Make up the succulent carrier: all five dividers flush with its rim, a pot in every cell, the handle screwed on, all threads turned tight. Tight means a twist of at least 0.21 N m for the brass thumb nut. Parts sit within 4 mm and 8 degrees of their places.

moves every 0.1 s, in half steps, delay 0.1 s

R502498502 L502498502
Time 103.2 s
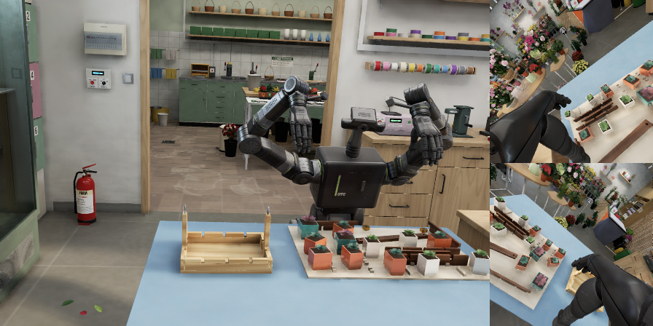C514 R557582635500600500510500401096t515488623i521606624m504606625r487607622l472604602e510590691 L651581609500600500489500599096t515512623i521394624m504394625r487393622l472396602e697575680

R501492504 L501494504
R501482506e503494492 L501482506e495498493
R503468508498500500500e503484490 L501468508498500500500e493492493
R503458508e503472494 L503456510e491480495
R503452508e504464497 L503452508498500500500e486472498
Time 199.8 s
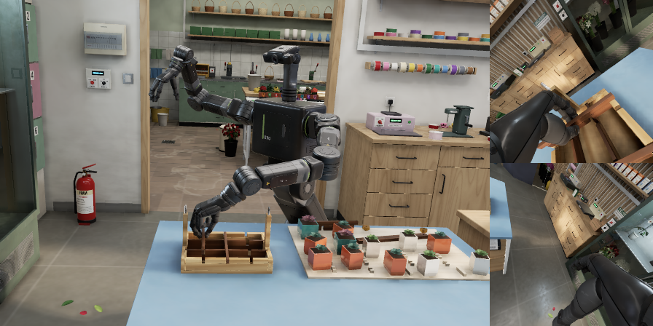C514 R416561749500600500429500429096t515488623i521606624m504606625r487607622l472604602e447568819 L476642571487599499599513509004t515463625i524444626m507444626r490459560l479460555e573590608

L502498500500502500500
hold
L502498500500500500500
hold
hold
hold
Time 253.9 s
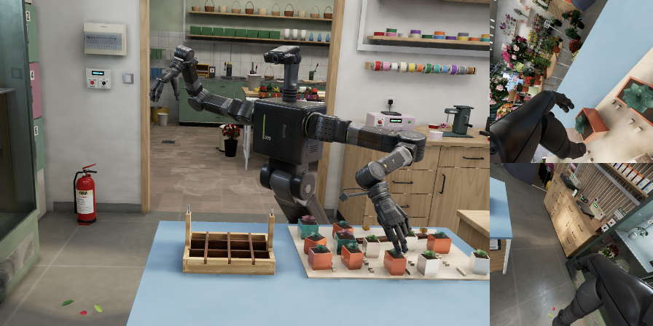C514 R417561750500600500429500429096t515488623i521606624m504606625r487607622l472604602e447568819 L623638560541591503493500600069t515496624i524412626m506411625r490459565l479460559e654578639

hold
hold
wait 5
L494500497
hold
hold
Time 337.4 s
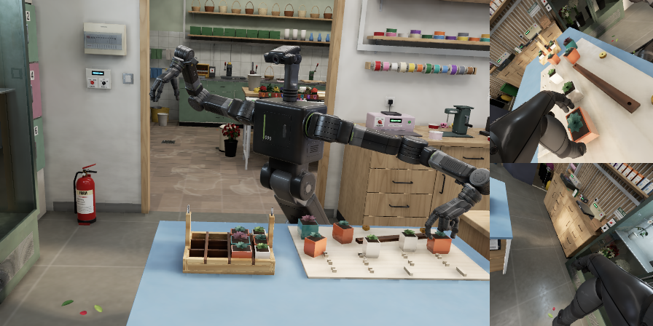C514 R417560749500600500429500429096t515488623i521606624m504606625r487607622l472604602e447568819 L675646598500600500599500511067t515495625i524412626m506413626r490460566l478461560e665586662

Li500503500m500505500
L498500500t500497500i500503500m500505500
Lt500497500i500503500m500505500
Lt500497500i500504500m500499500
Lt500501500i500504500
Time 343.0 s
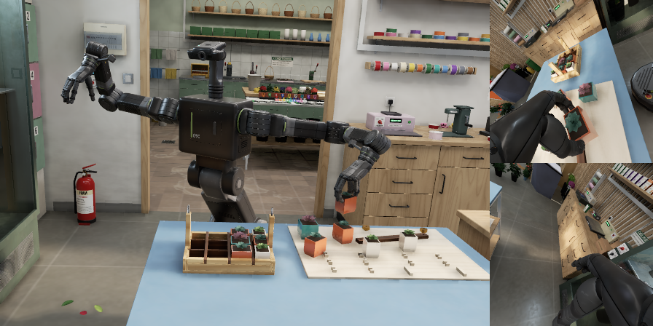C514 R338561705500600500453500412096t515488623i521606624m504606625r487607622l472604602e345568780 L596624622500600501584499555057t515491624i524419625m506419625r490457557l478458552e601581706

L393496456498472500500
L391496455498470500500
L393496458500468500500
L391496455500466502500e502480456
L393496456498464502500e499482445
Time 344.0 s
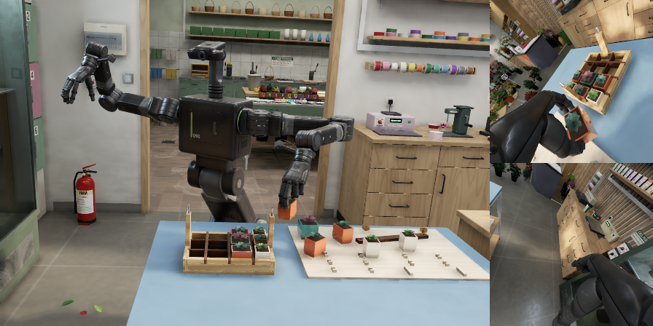C514 R337561705500600500453500412096t515488623i521606624m504606625r487607622l472604602e346568781 L542623599500600501543499590056t515491624i524419625m506419625r490457557l478458552e600573682

L393496454498468502500
L393496456500470500500
L393496456500472500500
L393496456500474500500
L395496458500478500500
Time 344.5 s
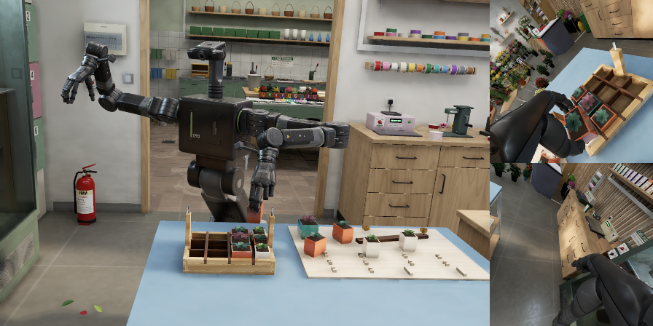C514 R337561705500600500453500412096t515488623i521606624m504606625r487607622l472604602e346568781 L514623588500600501517499599056t515491624i524419625m506419625r490457557l478458552e588574651

L393496458500482500500e400504404
L393500458498484500500e396500416
L395504458498484500500e394502428
L400518461500486500500e395510440
L412532464500490500500e403512453
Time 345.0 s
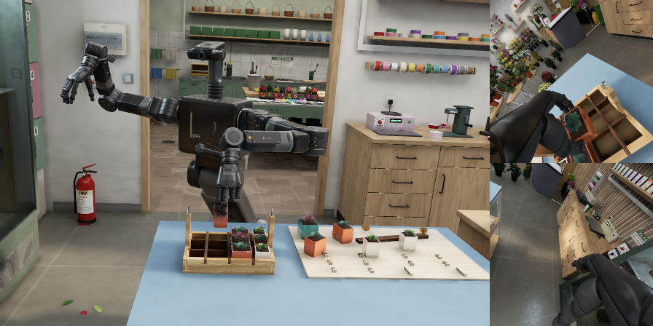C514 R337561705500600500453500412096t515488623i521606624m504606625r487607622l472604602e346568781 L487623576500600500500500600056t515491624i524419625m506419625r490457557l478458552e563576627

L441546476
L471546488498498502500
L494540497
L502526500
hold
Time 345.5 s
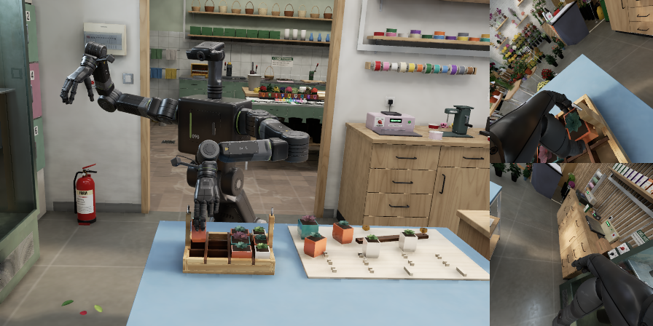C514 R337561705500600500453500412096t515488623i521606624m504606625r487607622l472604602e345568780 L474634571500600501495499600057t515491624i524419625m506419625r490457557l478458552e548580620

L502502500
hold
hold
hold
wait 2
L504498503
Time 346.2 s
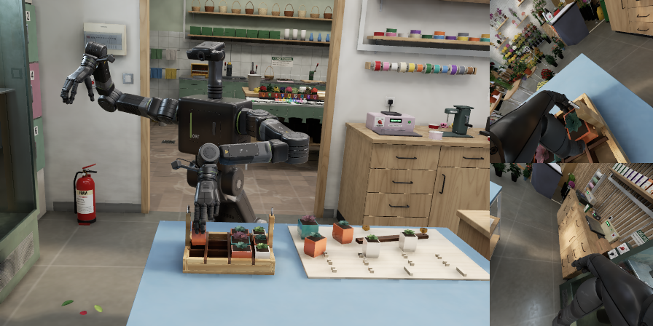C514 R337561705500600500453500412096t515488623i521606624m504606625r487607622l472604602e345568780 L474635570500600500495500600057t515491624i524419625m506419625r490457557l478458552e548581620

hold
L504498501
hold
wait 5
L500498500
L498502500500502500500
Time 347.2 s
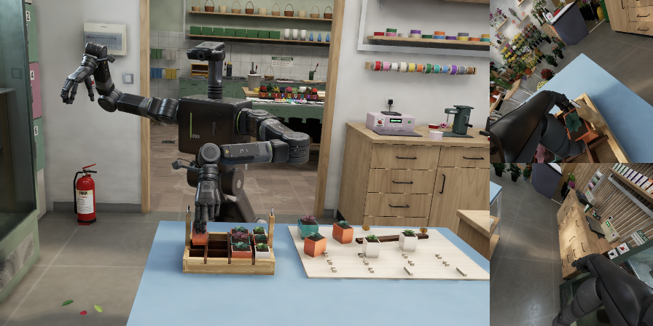C514 R337561705500600500453500412096t515488623i521606624m504606625r487607622l472604602e345568780 L474635571500600500495500600057t515491624i524419625m506419625r490457557l478458552e549581620

L498506500502504500500
L496508497502504502500
L498506498
L500508500
L502510500
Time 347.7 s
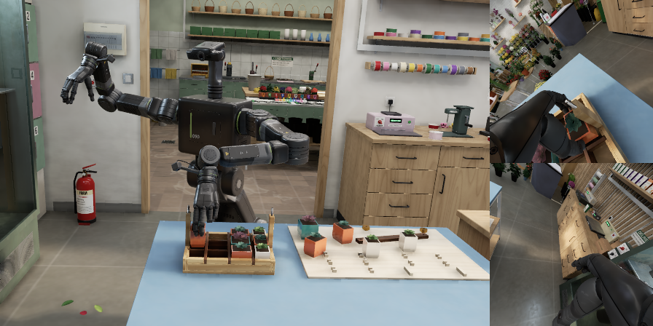C514 R337561705500600500453500412096t515488623i521606624m504606625r487607622l472604602e345568780 L473637570499600501497499600057t515491624i524419625m506419625r490457557l478458552e548582620

L502510500
L502510500
L500510500
L500510500
L502510500
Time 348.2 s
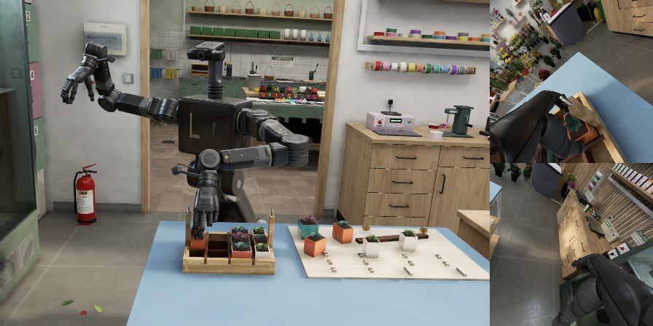C514 R337561705500600500453500412096t515488623i521606624m504606625r487607622l472604602e345568780 L473640570499600501497499600057t515491624i524419625m506419625r490457557l478458552e548583620

L502510500
L502510500
L502508500
L502510500
L502510500
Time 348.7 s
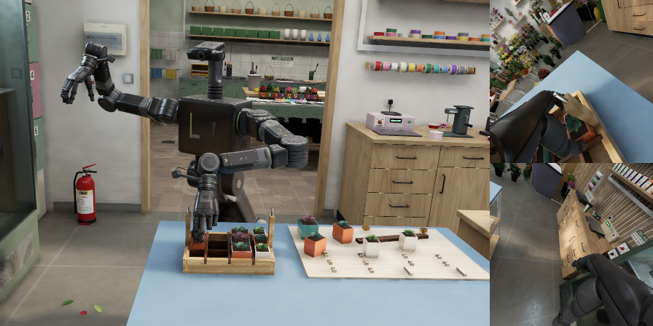C514 R337561705500600500453500412096t515488623i521606624m504606625r487607622l472604602e345568780 L473643570499600501497499600057t515491624i524419625m506419625r490457557l478458552e548584620

L502510500
L502508500
L502510500
L502508502
hold
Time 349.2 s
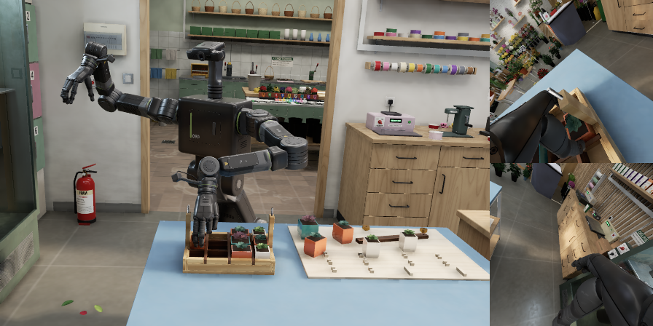C514 R337561705500600500453500412096t515488623i521606624m504606625r487607622l472604602e345568780 L473646570499600501497499600057t515491624i524419625m506419625r490457557l478458552e548586620

L500500500
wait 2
L502500500t500494500i500502500m499503499
L502502500t500498500i500501500m500501500
Lt500501500i500499500m500499500
L502498500t500501500i500498500m500498500
L502480500t500502500i500498500m500498500
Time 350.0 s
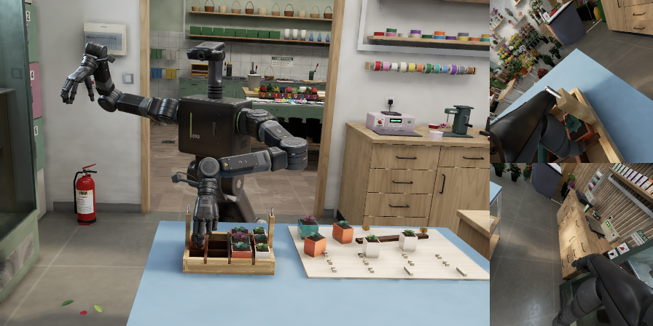C514 R337561705500600500453500412096t515488623i521606624m504606625r487607622l472604602e345568780 L473647570499600501497499600059t515492624i524418625m506419625r490457557l478458552e548586620

L508458503t500502500i500497500m500497500e510476501
L532438514t500503500i500497500m500497500
L561436530500500498500t500497500i500502500m500502500r500502509l501503507
L587454544t500495500i500504500
L600472549500502498500
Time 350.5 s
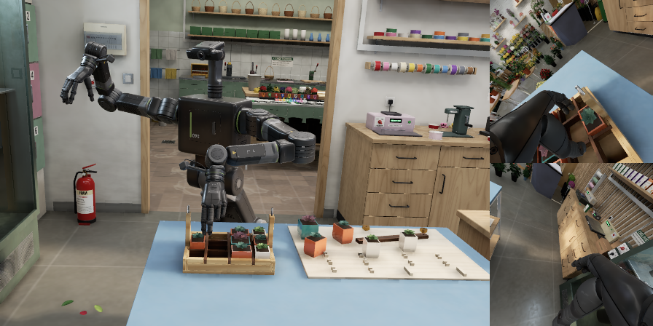C514 R337561705500600500453500412096t515488623i521606624m504606625r487607622l472604602e346568781 L481635575500600501497499600061t515493625i524417625m506417625r490459561l479460556e554581623

L608488552500500498500t500499500i500501500m500501500l500500502
L608494554501500496500t500496500i500503500m500503500r499500500l500499500
L608498554t500498500i500500501m500501500r500500501l500500501
L604498554501500496500t500497500i500502500m500502500r500501500l501500500
L606498552t500499500i500499500m500499500
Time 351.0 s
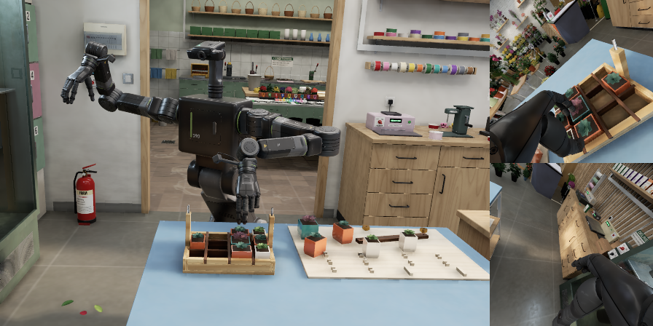C514 R337561705500600500453500412096t515488623i521606624m504606625r487607622l472604602e346568781 L508633589502600500497500600053t515488625i524420626m506420625r490460566l479461559e578578640

L606496550501500496500
L609496546501500494500e566480610
L609498543501500494500r500499500e555484616
L610498535501500494500e543486617
L613498531501500494500
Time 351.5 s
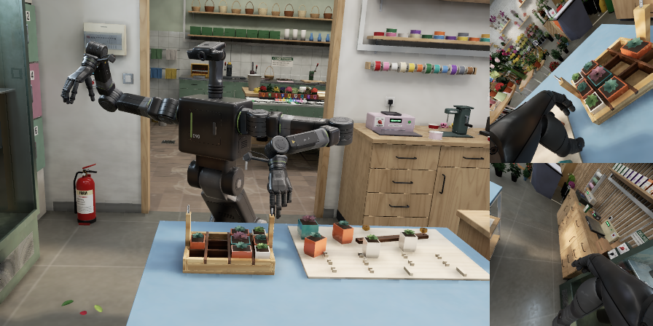C514 R337561705500600500453500412096t515488623i521606624m504606625r487607622l472604602e346568781 L536632602506600500497500600052t515487625i524420625m506420625r490460566l479461559e596573667

L612498525501500494500
L615498519501498494500
L617498515501498494500e506482594
L616498509501500494500e502484581
L617498503501500494500e498484562
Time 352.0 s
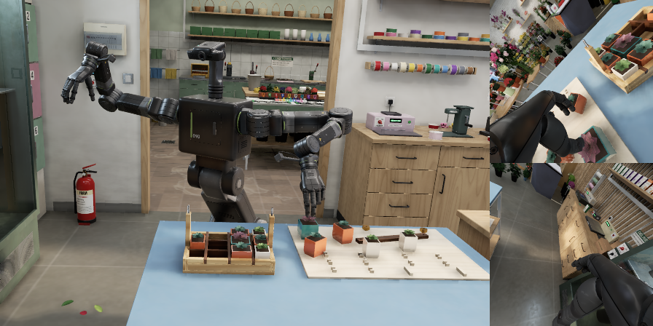C514 R337561705500600500453500412096t515488623i521606624m504606625r487607622l472604602e345568780 L565632609511599500497500600052t515487625i524420625m506420625r490460566l479461559e601567695

L619498499501500492500e496482548
L618498493e496486532
L616498489499498494500
L617496483499498494500
L617498481501500494500
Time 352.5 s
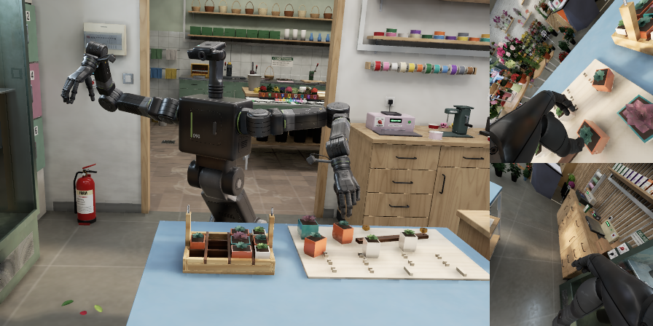C514 R337561705500600500453500412096t515488623i521606624m504606625r487607622l472604602e346568781 L596631608516599501496500600052t515487625i524420625m506420625r490460566l479461559e600564706

L616496479501500496500e502508486
L616496477499500496500e504522482
L614496477499500496500
L614498477
L614502479501500496500
